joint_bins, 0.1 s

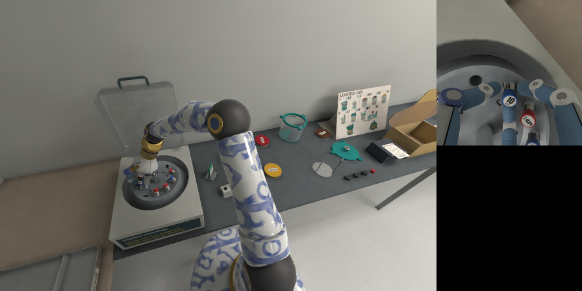R joints 0 42 36 93 9 46 3, 482 328 155, -14 47 -87, 95 30 1, 25, tips 0 -21 146, 18 10 146, -18 11 147. Torso joints 583. Base. Camera 18 129 769, 68 -20 -71, -28 -96 0

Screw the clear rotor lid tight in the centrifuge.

130 124 129 126 129 134 128 45 128 128 128 128 128 128 128 128 128 128 128 128 128
